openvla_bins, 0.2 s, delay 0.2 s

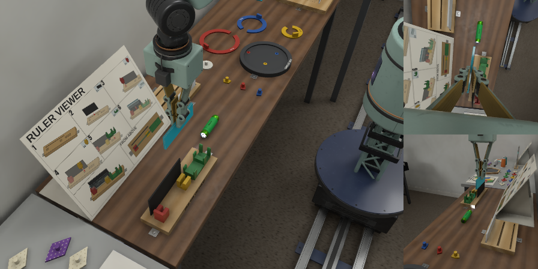R -66 -46 1129, 0 65 76, 87 37 -32, 4. Camera 1806, 1 -66 -75

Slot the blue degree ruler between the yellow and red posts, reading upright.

126 162 108 128 128 128 0
